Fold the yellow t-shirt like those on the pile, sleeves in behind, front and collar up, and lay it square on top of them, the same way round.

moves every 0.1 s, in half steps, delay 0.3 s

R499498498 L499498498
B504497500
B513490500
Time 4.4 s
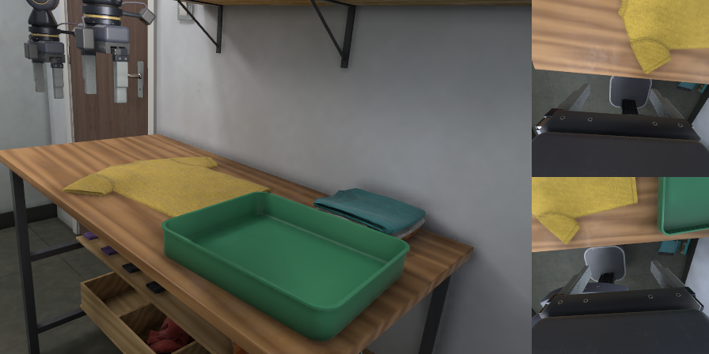C518 R426531454500600500572500431110e395454385 L366542522500600500572500431110e296455498

B525480500
B536472500
B542468500
B544466500
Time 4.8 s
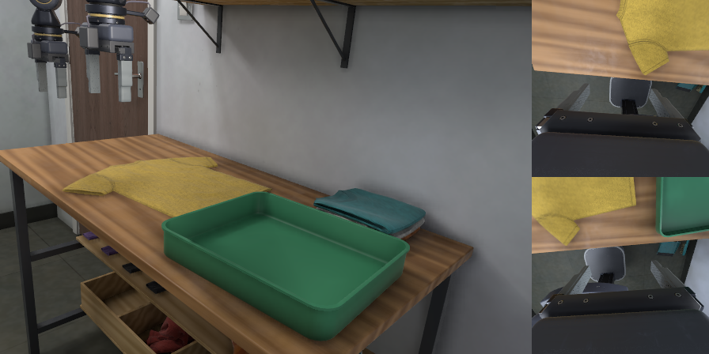C518 R432530455500600500572500431110e401454386 L372542523500600500572500431110e303455500

B540469500
B531475500
B520484500
B508494501
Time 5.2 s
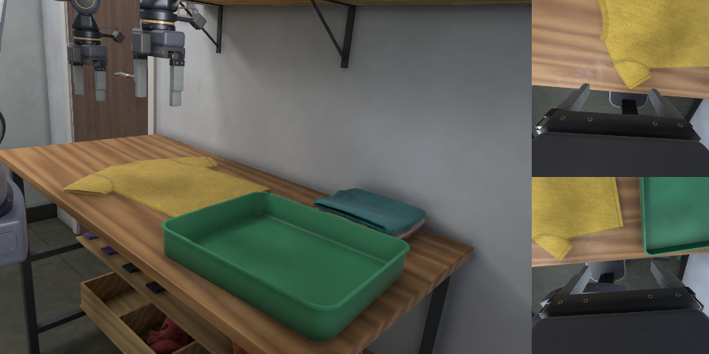C518 R456531459500600500572500431110e424454389 L396542526500600500572500431110e326455503

R490496500
hold
hold
hold
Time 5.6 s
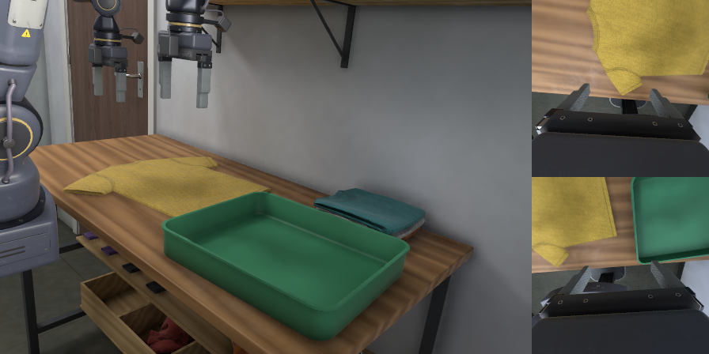C518 R461531460500600500572500431110e430454390 L401542527500600500572500431110e331455503

L500500500
hold
hold
hold
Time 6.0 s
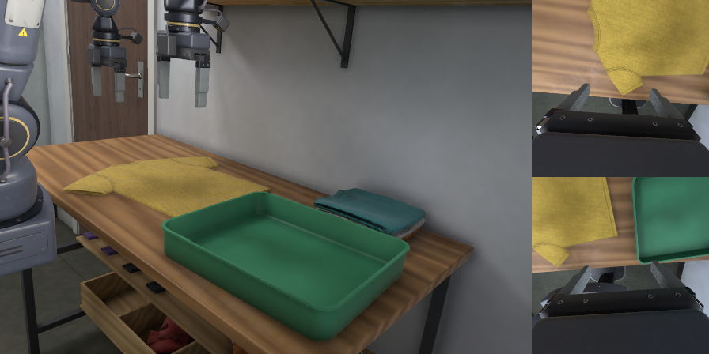C518 R461531460500600500572500431110e430454390 L401542527500600500572500431110e332455504

R498506501500494500500 L495504494500506500500
R499512506500488500494 L493510488500512500494
R499516508500484500500 L491516484500516500500
R497520510500480500490 L490518483500518500490
R497522510500478500500 L488518481500518500500
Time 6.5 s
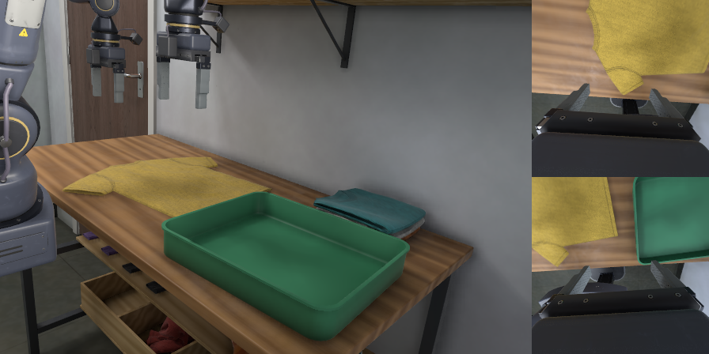C518 R461532460500600500575500434110e431455391 L401543526500600500569500428110e332455504

R498524511500476500496 L487520480500522500488
R498528511502474499500 L486524478500524500500
R498530511502472499494 L488526477500526500495
R498530511500470500500 L488526477500526500500
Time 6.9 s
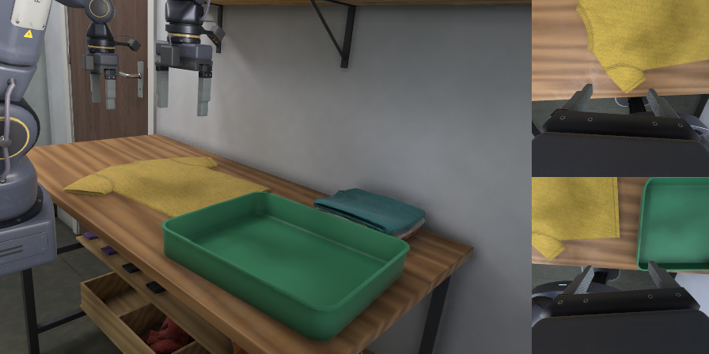C518 R461537463500600500585500447096e433455394 L399547522500600500558500419096e331455503

R500532513500468500495 L486526478500528500494
R500532513500468500500 L485528476500530500500
R498534511500468500494 L486528475500532500494
R497536512500466500500 L486530475500532500500
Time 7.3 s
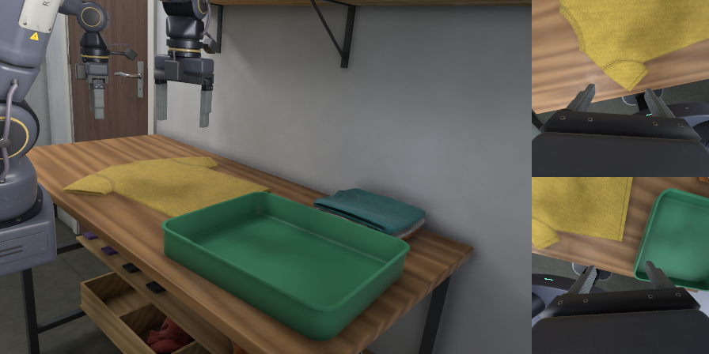C518 R461544466500600500594500467085e437456397 L396553518499600500541500409085e330455504

R497536512502464499494 L488532477500532500494
R498536511502464499500 L487530480499532498500
R500538510500464500493 L487530480499534498493
R500538510500464500500 L487530480500534500500
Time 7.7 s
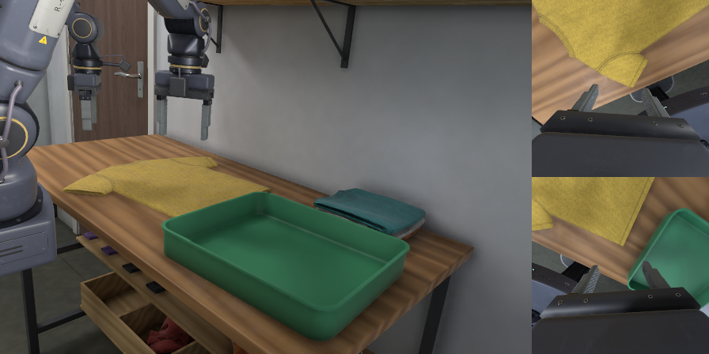C518 R461552469500600500600500492073e441458402 L394560513499600500518500402073e331456504

R499538508500462500494 L488532481500534500494
R499536508502462499500 L488530481500534500500
R499538508502462499494 L490530483502536499494
R498538507500462500500 L491530484502536499500
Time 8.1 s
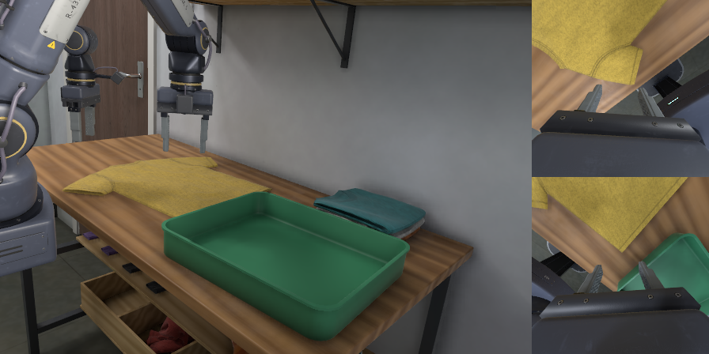C518 R462560471500600500598500520060e445461406 L391567509500600500493500400060e333456506

R496538505500464500494 L492530486500534500494
R498538504500464500500 L492530489500534500500
R498536504500464500494 L492530489500534500494
R500534503500466500500 L493526490500530500500
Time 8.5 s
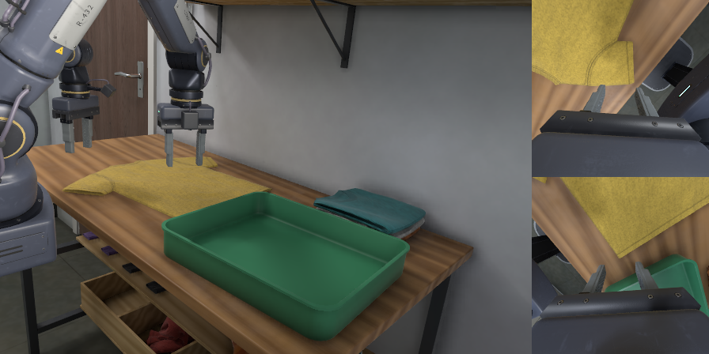C518 R461569473500600500589500546048e450464410 L389574506500600500467500406048e336458508

R500534503502466499495 L494526492500530500500
R498532501502468499500 L494526495500522500500
R499532498500470500500 L494524495500516500500
R499528498500478500500 L496522495
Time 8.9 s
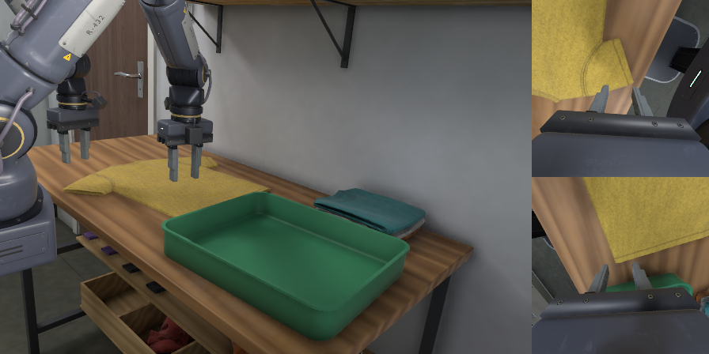C518 R461577474500600500573500568037e454468414 L388580504500600500445500416042e340460511

R499526498500488500500 L496520495
R499526498 L496518495
R497526500 L495518496
R497522500 L496516498
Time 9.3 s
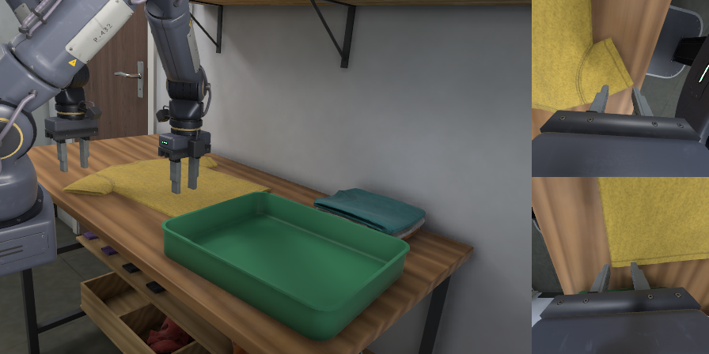C518 R461583474500600500561500579037e458471416 L388585503500600500439500420042e345462513

R499518498 L497514500
R499514498 L499512498
R499514498 L499510498
hold
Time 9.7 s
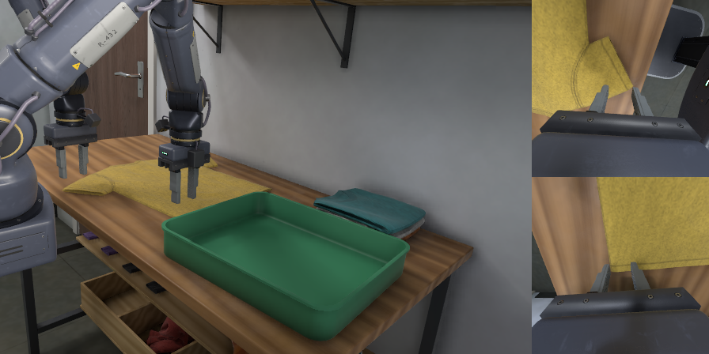C518 R461589474500600500561500579037e460474419 L387589503500600500440500420042e349463514

hold
hold
hold
hold
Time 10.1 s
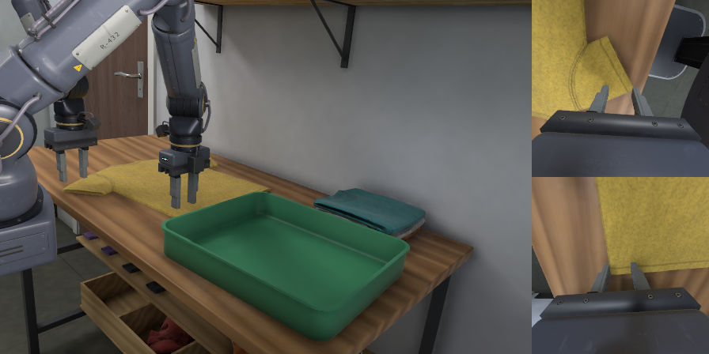C518 R461591474500600500561500579037e460475420 L387591502500600500440500420042e350464514

hold
R497498500
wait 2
R499498498
hold
R499504498 L497506500
R500512497500498500500 L497514500
R502520499 L498518501
R502522499 L500520500
R500520497502500499500 L500520500
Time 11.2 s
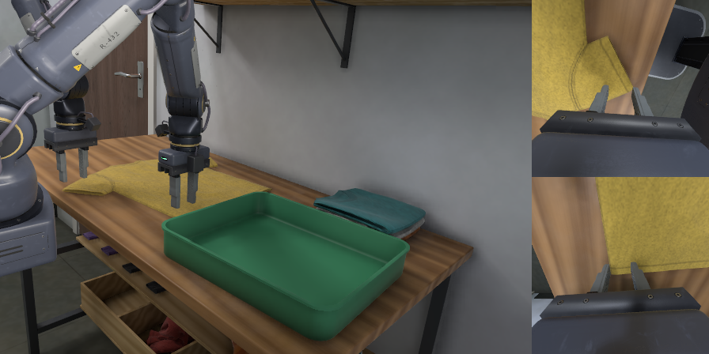C518 R461591474500600500561500580037e461475421 L387592503500600500440500420042e352464515

R500516497 L498516501
R499508498 L498508501
hold
R499498498500500500497 L499500498499500498497
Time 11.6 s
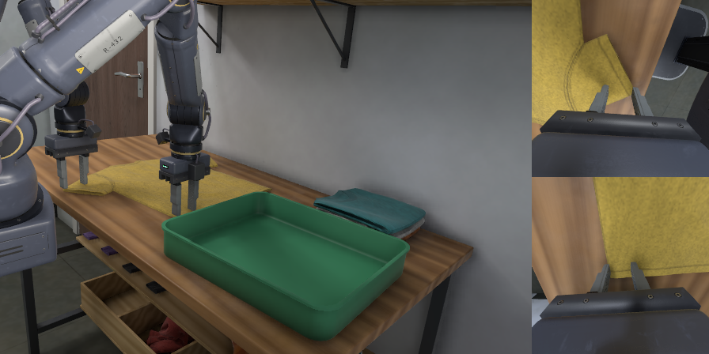C518 R462596473500600500560500580037e462477423 L387596503500600500440500420042e357467515

hold
hold
R498498501500500500509
hold
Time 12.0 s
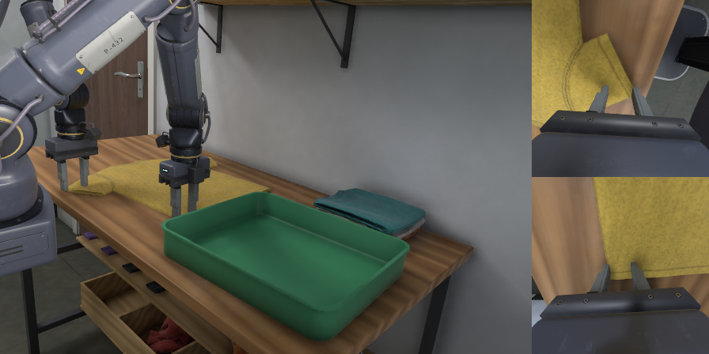C518 R462597473500600500560500580037e462478423 L387597503500600499440500420042e357467516

hold
R499500498
hold
hold
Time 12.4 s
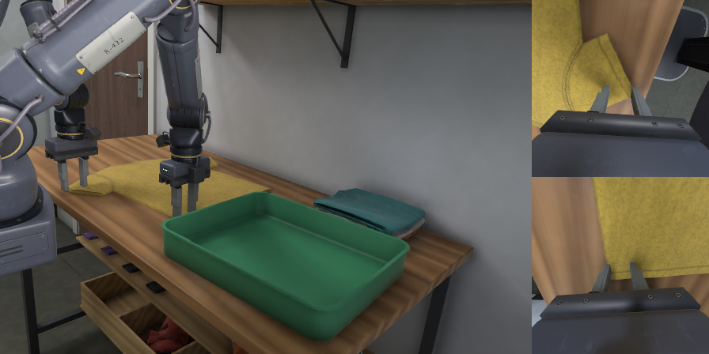C518 R462597473500600500560500580035e462478423 L387597503500600499440500420039e357467516

hold
R499500498 L499500498
R499502498 L499502498
R499504498 L499504498
R499504498 L499504498
R499504498 L499504498
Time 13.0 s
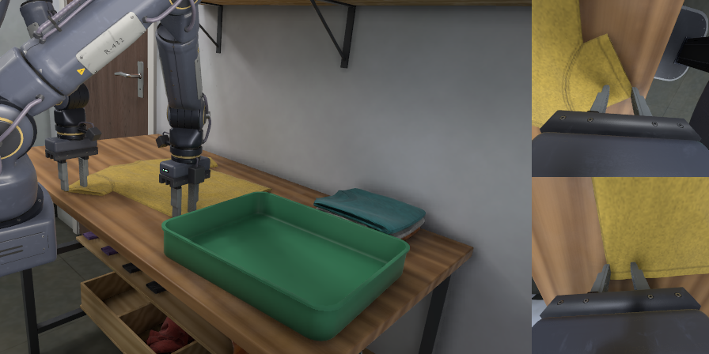C518 R462597473500600500560500580036e462478423 L387597503500600499440500420039e357467516

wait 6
R499504498500500500496 L499502498500500500496
hold
R499502498
hold
L497504500
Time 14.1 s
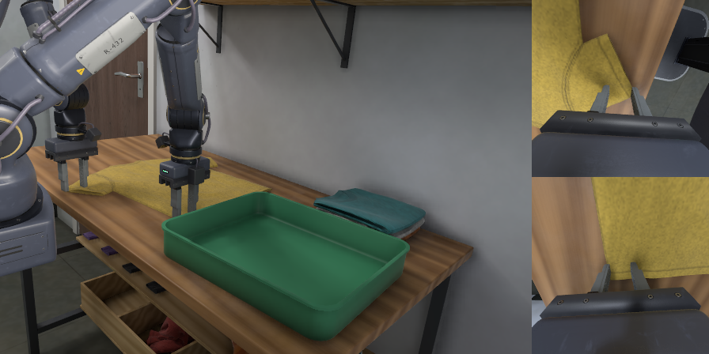C518 R462597473500600501560499580036e462478423 L387597503500600500440500420039e357467516

R499504498
R499504498498500501496 L497502500501502502496
L500504500
R500504500500500500496 L501504502500500500496
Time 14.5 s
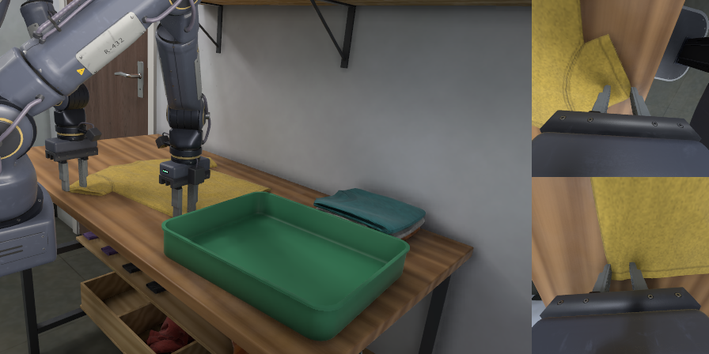C518 R462597474500600501560499580032e462478424 L387597503501600500440500420035e357467516

L502502503
R500504500500500500497 L501502504500500500495
R501504502 L501504504
R501504502498500501496 L500504503500500500497
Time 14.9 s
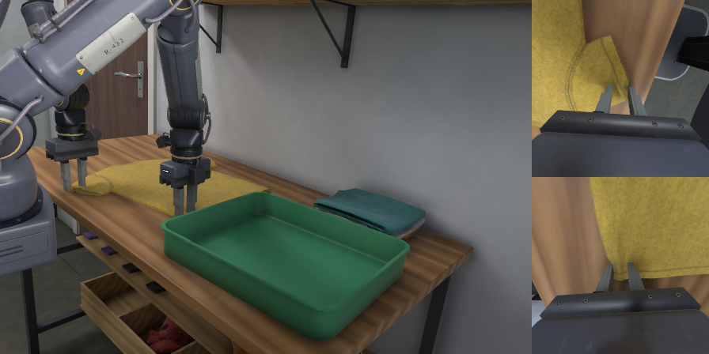C518 R462597474500600501560499580024e462478424 L387597503500600500439500420027e357467516

R502504503 L501504504
R501502502500500500496 L502502503500500500495
R502504503 L502504503
R501504502500500500497 L501504504500500500496
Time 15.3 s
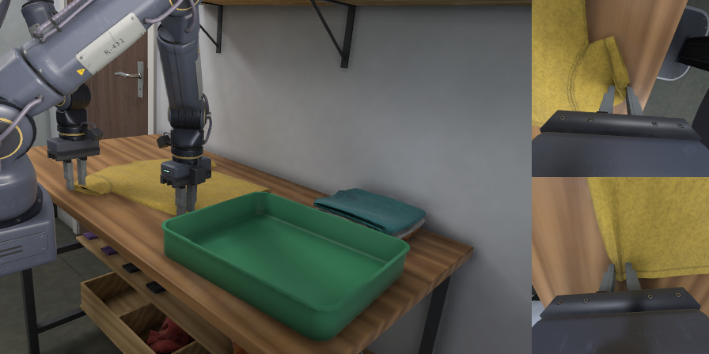C518 R463597474500600500560500580017e463479424 L388597504500600500439500421020e357467516

R502504503 L501502504
R501504502500500500497 L501502504500498500497
R501504502 L501504504
R501504502500500500497 L501504504502500499497
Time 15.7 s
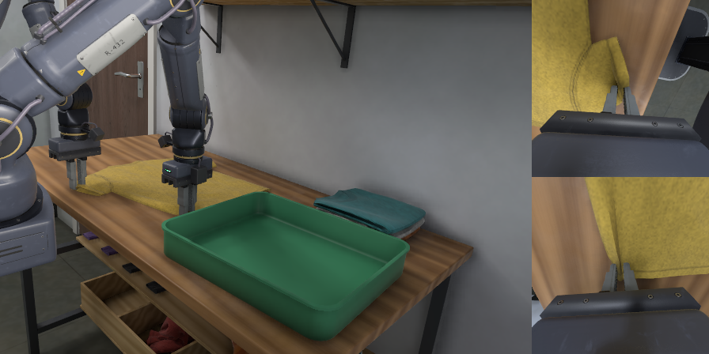C518 R463597475500600501560499580011e463479424 L388597505500600499439500421011e357468517

R502504503 L501504504
L501502504
R501504504 L501504504
L502504503
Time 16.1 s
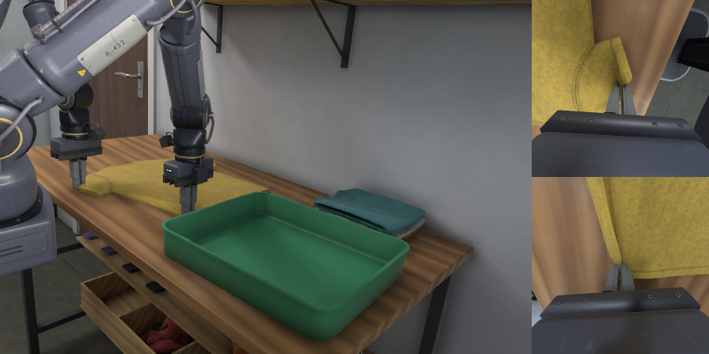C518 R464597476500600501560499580004e463479424 L389597506501600500439500420004e357468517

L501502502501500502490
hold
R500504500 L498504501500500500500
hold
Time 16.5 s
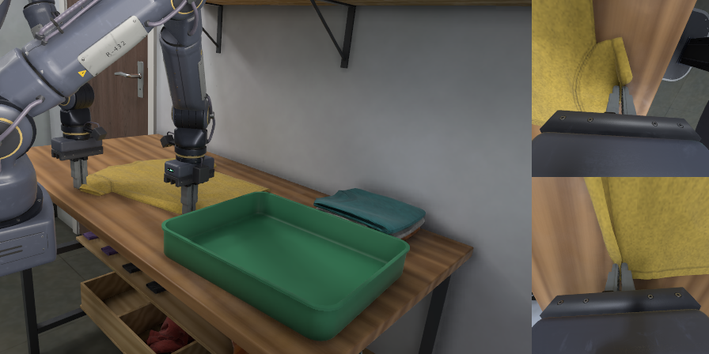C518 R464597476500600501560499580004e463479425 L389597506501600500439500420004e357468517

hold
R501500502497502502500 L501494504498500501500
R502496503494502502500 L503482508497500502500
R500492503494500502500 L507472510495500504500
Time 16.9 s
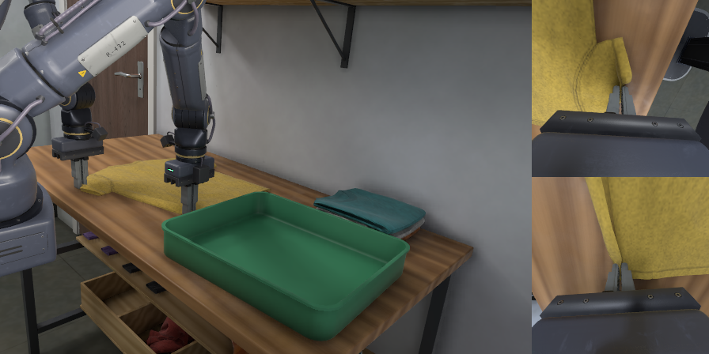C518 R464597476500600501560499580004e463479425 L389597506500600500440500420004e357468517

R500488503495500504500 L507468510495500504500
R502486503495500504500 L510466513494500505500
R504486505494500505500 L512464516494500505500
R505486506494500505500 L516464521494500505500
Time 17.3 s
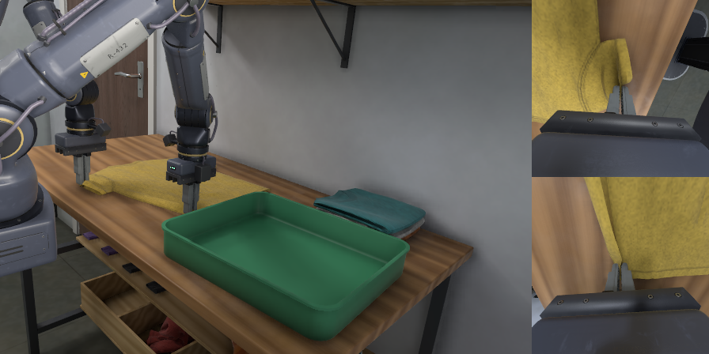C518 R465596477498600497560503580004e464480425 L391593508498600498440497420004e351467520

R505486506494500505500 L517466522494500505500
R506486508494500505500 L520466527492500506500
R507486510492500506500 L523466530492500506500
R507488510492500506500 L525468534492500506500
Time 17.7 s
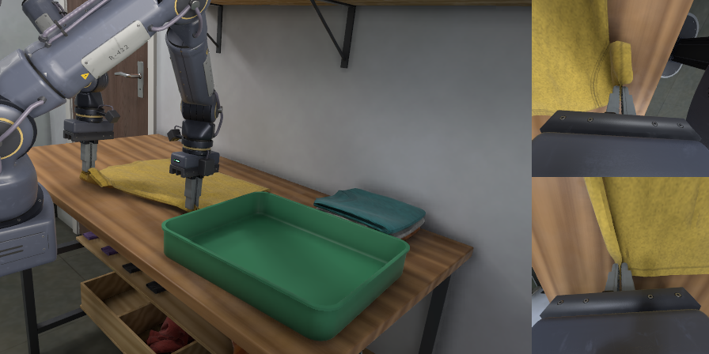C518 R466593478495600493560509579004e464481426 L394585512495600493440491421004e346467521

R507488510492500506500 L526472538492500506500
R508490511492500506500 L530474540492500506500
R510490513490500507500 L531480541492500506500
R511492514490500507500 L533484543492500506500
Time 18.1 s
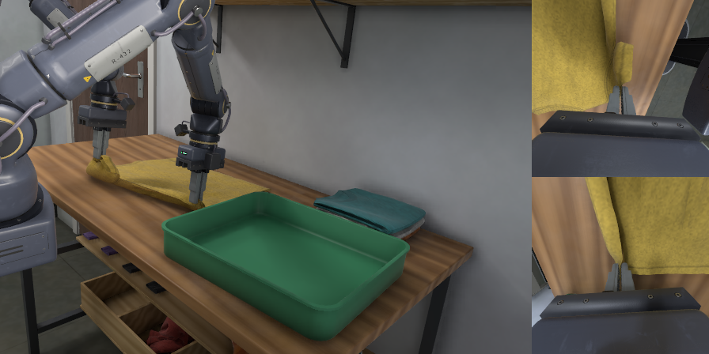C518 R467591481491599487560516579004e465484428 L399578519490599487440484421004e346470524

R511494514492500506500 L534490545492500506500
R510496513492500506500 L535496546490500507500
R508496511492500506500 L533500543492500506500
R503498508 L519502526495500504500
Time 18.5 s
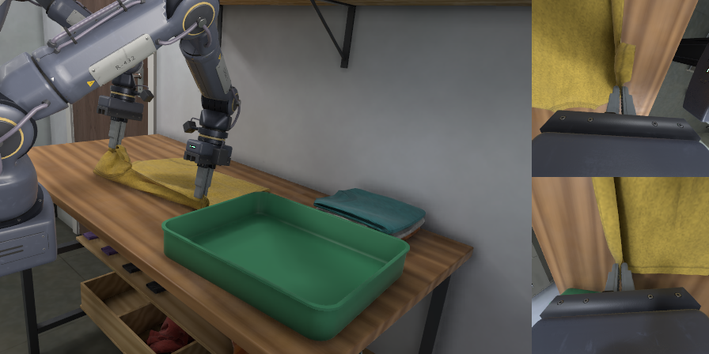C518 R470589484485597480559524577004e466488432 L406574529486597481441476423004e351475528

R501498502498500501500
L497498500
hold
hold
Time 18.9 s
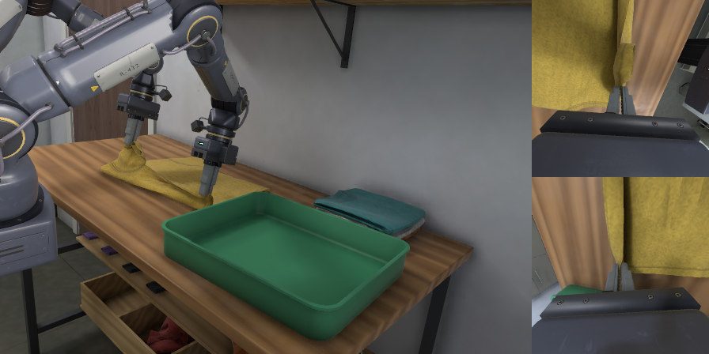C518 R471588486482595476558530576004e467490435 L412575536482595476442470424004e356481532

hold
hold
hold
hold
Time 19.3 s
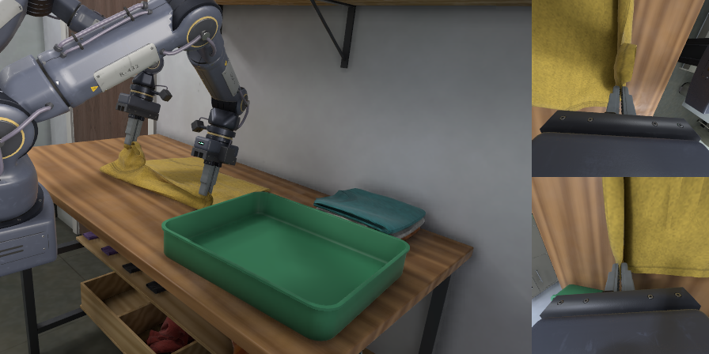C518 R472588486482595476558530576004e467491435 L412574536482595476442470424004e356481532

hold
hold
hold
hold
hold
L499498498
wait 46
R502498503495500504500 L514502515497500502500
R507498510492500506500 L528506534493500508500
R510502513492500506500 L533516540492500509500
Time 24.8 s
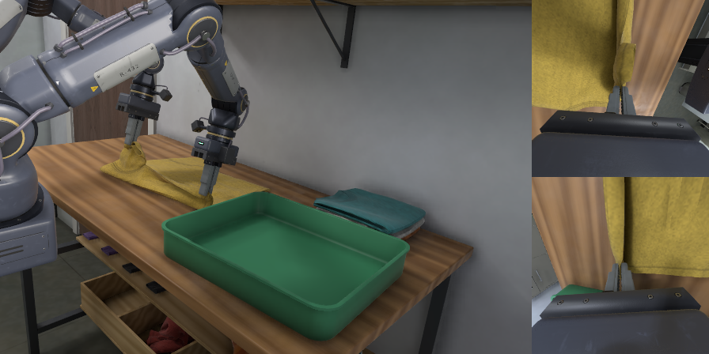C518 R472588486482595476558530576004e467491435 L412574536482595476442470424004e356480532

R507504512492500506500 L529520538492500506500
R504504509492500506500 L525524534494500505500
R506506508491500504500 L524528532492500506500
R505508506491500504500 L522530529492500506500
